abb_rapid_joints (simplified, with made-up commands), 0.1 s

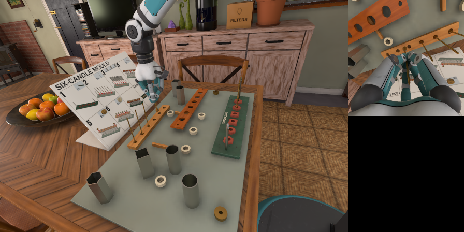R joints -7 58 69 0 53 -17, 725 82 135, 0 0 -100, 91 41 0, 0, tips 0 -7 148, 9 -2 148, 4 7 151, -5 7 148, -7 -3 150. Torso joints 756. Base. Camera 275 525 455, 52 -64 -56, -82 -56 -12
MoveAbsJ [-6.9,58.1,68.9,0.1,52.8,-17.3], v10, fine, tool0;
g_MoveTo 0.2;
Set_thumb [0.0,-7.4,148.0];
Set_index [9.0,-2.0,147.9];
Set_middle [4.2,7.0,151.0];
Set_ring [-5.3,7.0,148.3];
Set_little [-7.4,-2.5,150.1];
Set_torso [756.1];
Set_base [0.0,0.0,0.0];

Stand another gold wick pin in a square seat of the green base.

MoveAbsJ [-5.5,50.8,80.5,0.0,48.6,-15.3], v500, fine, tool0;
g_MoveTo 0.0;
Set_thumb [0.0,-1.3,144.9];
Set_index [1.0,-0.3,143.9];
Set_middle [-1.5,-2.7,145.8];
Set_ring [-1.0,1.7,144.8];
Set_little [1.6,1.5,145.1];
Set_base [-0.2,-0.2,0.0];
